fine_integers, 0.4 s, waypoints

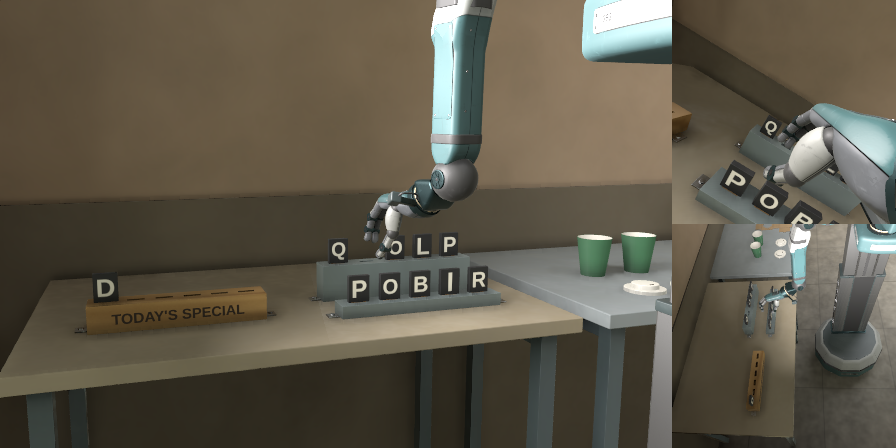R 220 -557 937, 26 -38 -89, 0 -92 39, 42, tips 15 18 125, 21 75 125, 4 75 125. Base. Camera 650 586 1153, -29 -95 -14, -96 29 0
21993,-55679,93651,27157,784,3615,4194,1521,1823,12451,2066,7513,12539,445,7521,12502,0,0,0

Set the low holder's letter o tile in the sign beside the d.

22096,-55689,93614,27164,822,3617,4191,1537,1833,12454,2062,7520,12537,443,7528,12498,-2783,0,-2
